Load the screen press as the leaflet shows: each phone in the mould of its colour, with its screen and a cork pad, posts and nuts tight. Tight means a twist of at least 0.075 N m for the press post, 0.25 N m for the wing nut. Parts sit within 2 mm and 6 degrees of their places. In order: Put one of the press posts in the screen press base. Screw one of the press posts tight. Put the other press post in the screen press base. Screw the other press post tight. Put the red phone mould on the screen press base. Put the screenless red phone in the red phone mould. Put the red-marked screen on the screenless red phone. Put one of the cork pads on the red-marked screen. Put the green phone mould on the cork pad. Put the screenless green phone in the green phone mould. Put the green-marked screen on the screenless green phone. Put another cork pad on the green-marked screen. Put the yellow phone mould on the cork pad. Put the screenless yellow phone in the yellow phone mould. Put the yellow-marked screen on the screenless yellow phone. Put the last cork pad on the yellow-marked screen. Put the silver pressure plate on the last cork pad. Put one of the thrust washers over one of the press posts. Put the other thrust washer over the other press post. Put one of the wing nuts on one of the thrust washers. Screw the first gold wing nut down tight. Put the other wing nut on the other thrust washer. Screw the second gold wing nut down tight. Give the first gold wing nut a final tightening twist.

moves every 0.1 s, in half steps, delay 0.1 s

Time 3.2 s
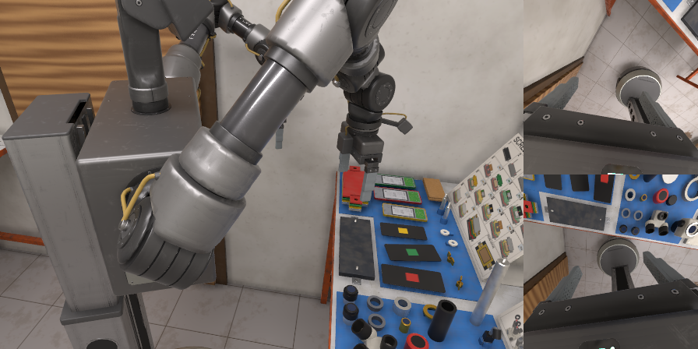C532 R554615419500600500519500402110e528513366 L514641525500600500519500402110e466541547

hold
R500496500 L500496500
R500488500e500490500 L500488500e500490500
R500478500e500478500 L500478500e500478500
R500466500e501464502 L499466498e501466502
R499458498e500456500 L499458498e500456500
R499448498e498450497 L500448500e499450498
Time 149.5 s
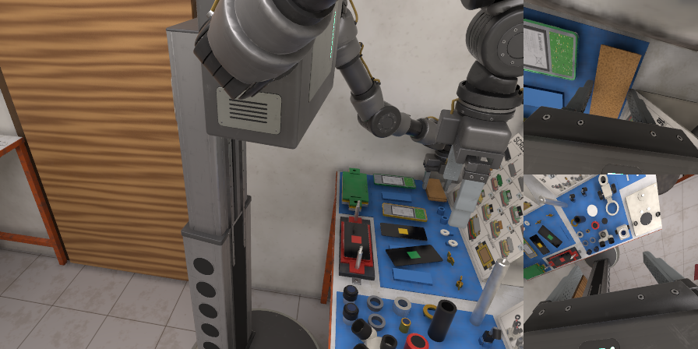C532 R570578352500600500466500406110e538479308 L662691527500600500598500480057e592612506

hold
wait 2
L496484498
L491470492
L479462476
L465466457
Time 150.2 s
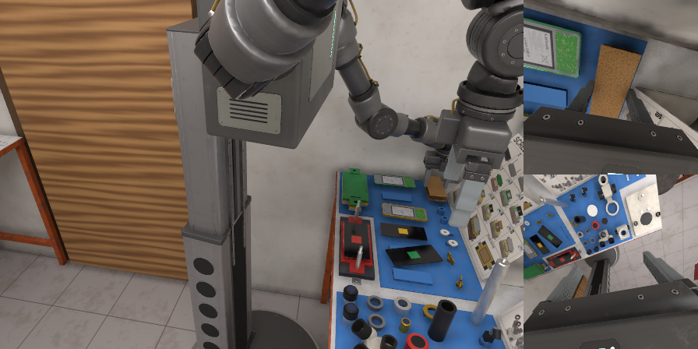C532 R571578353500600500466500406110e538479308 L660686525500600500598500480057e587614504

L443478435
L430490420
L421500412
L421502412
L420504410
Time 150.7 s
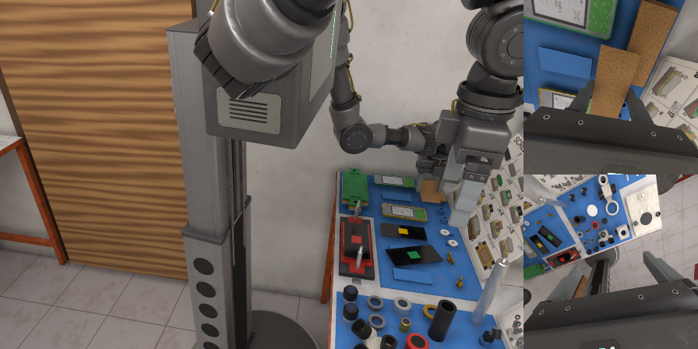C532 R570578352500600500466500406110e538480308 L642683504501600500598500480057e567623498

L419504413
L418506414
L418506414
L417504417
L416504418
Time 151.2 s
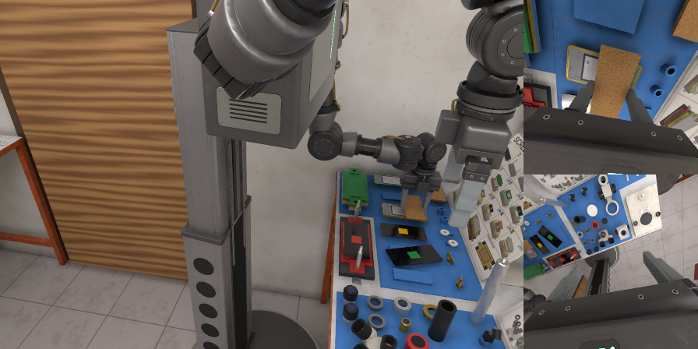C532 R570578352500600500466500406110e538480308 L623684485500600501598500480057e548627498

L412504421
L412506424
L410506428
L408504429e457496525
L403504435
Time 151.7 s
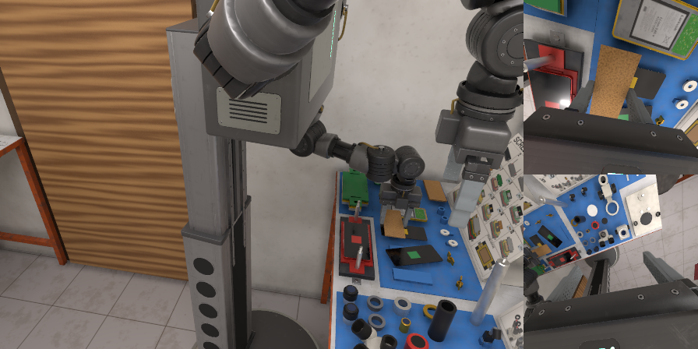C532 R570578352500600500466500406110e538479308 L601685466500600501598500481057e536627505

L403504441
L402504456
L408502472
L430502488
L455502497
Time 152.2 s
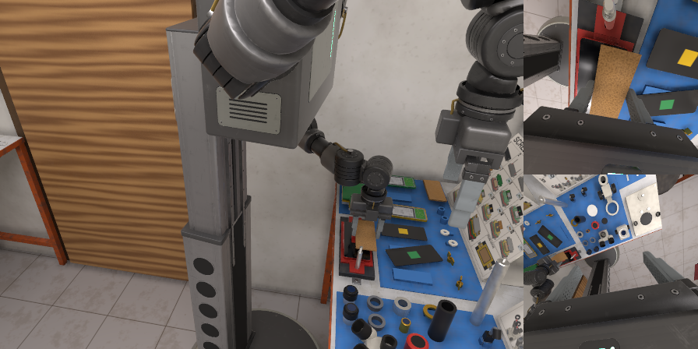C532 R570578352500600500466500406110e538479308 L577686457500600500598500480057e531625516

L481500502
L493500500
hold
L500500500
hold
L499502498
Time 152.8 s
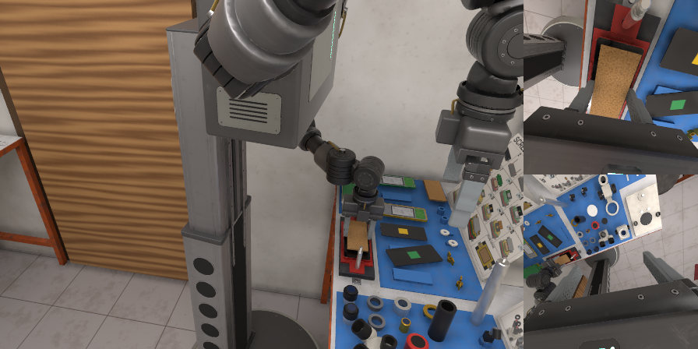C532 R570578352500600500466500406110e538479308 L575686457500600500598500480057e530624517

L498506491
L497510490
L500510493
L500508497
hold
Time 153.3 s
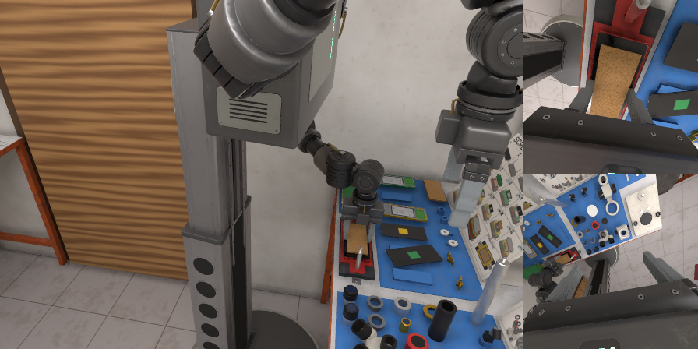C532 R570578352500600500466500406110e538479308 L575688455500600500598500480057e530625515

L500502503500500500511
hold
L500500500
hold
hold
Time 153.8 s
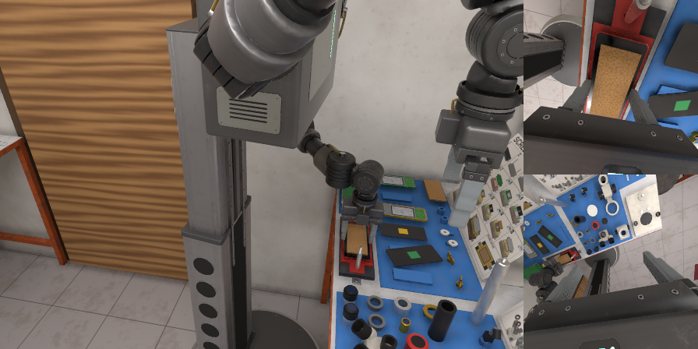C532 R570578352500600500466500406110e538479308 L575688455500600500598500480068e530625515

hold
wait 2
L500486500
L501472504500500500536
L506464521
L507466540
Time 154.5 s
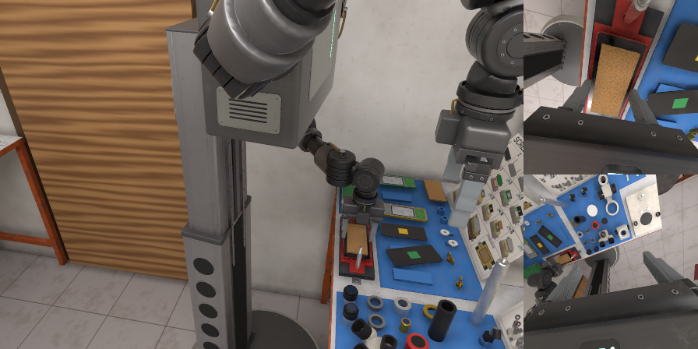C532 R570578352500600500466500406110e538479308 L575684456500600500598500480068e533624519

L512476569
L516490588
L517500602
L521504607
L522506611
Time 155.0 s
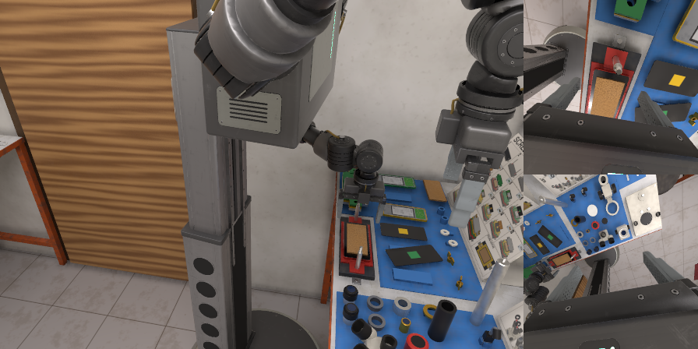C532 R570578353500600500466500406110e538479308 L579680475500600499598500480104e518621521

L523506613
L523506613
L522506611
L520506613
L519506611
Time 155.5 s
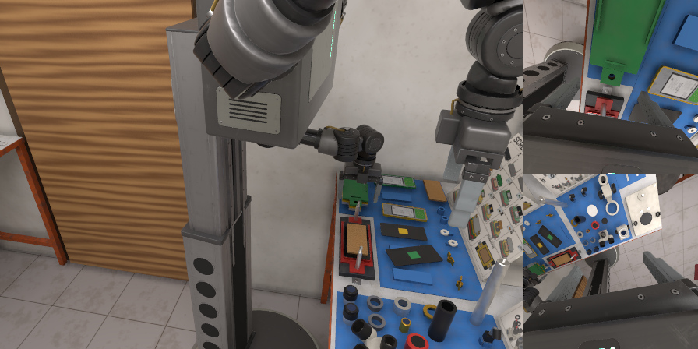C532 R570578352500600500466500406110e538479308 L584681503500600499598500480104e511622502

L519506604
L518506594
L513504570
L509502546
L504502522
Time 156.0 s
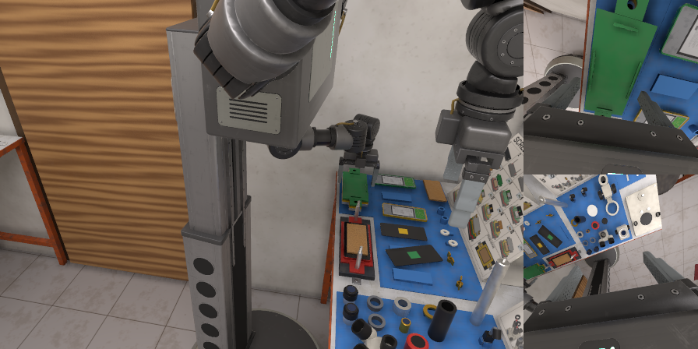C532 R571578352500600500466500406110e538479308 L589682526500600500598500480104e520625496

hold
hold
hold
L500510500
L500520500
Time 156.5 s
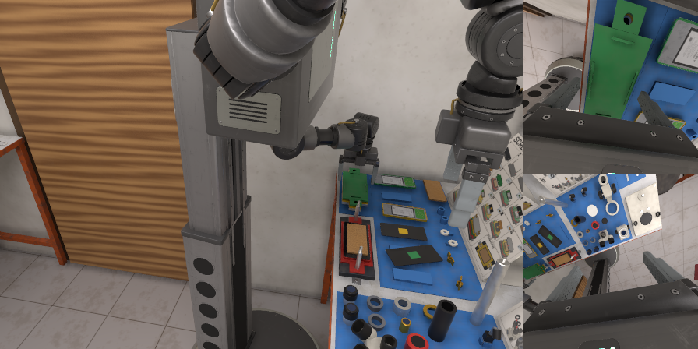C532 R570578352500600500466500406110e538479308 L589683527500600500598500480104e521625496

L500524497
L500520497
L500514500
L501510502
hold
